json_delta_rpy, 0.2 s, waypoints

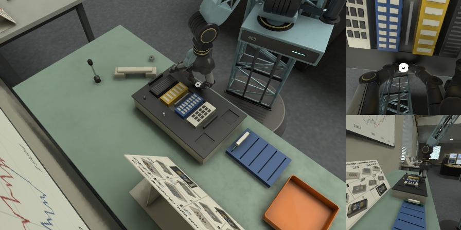R 482 -167 103, -1 -1 -100, -20 -98 1, 21, tips 0 -23 176, 30 126 155, 0 22 179, -30 124 158. Base. Camera 1115 100 899, -46 -30 -84, -50 87 -3

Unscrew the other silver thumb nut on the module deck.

{"arm": {"position": {"x": 0.0, "y": 0.0, "z": -0.1}, "rotation": {"roll": 0.2, "pitch": -0.5, "yaw": 26.0}, "grip": 0.05, "thumb": {"thumb_x": 0.0, "thumb_y": -0.1, "thumb_z": -1.0}, "index": {"index_x": 0.0, "index_y": 0.0, "index_z": -0.1}, "middle": {"middle_x": 0.0, "middle_y": -6.5, "middle_z": -2.0}, "ring": {"ring_x": 0.0, "ring_y": 2.0, "ring_z": -2.0}}}
